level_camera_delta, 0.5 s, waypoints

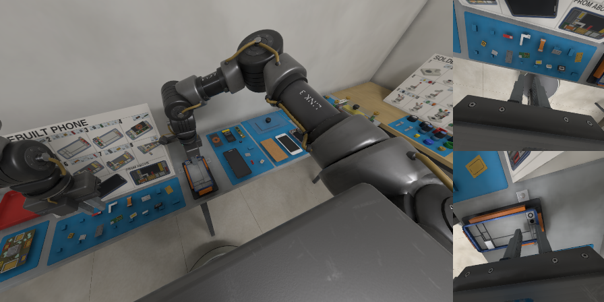R -139 512 385, 0 100 1, -42 -1 91, 27. L -360 417 147, 0 100 0, 91 0 42, 18. Base. Camera 564, 0 77 64, 100 0 0

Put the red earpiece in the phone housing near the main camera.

R692507516499509501500 L501500500500500500500
